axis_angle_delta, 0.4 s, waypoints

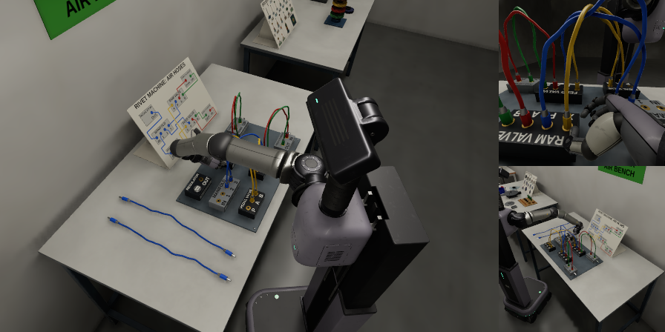R 305 -496 53, -56 -49 -67, -69 72 5, 12, tips 18 22 90, 15 58 92, 6 37 55, -8 35 49. Base. Camera 325 454 1118, -9 -65 -76, -100 9 4

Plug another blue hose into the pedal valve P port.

position: 2.0 5.2 0.8; rotation: 0.73 0.69 0.02 10.8; gripper: 1.6; thumb: -0.4 -0.2 0.1; index: 0.0 0.1 0.0; middle: 0.0 0.0 0.6; ring: 0.0 -0.1 0.6
base: 0.0 0.0 0.0
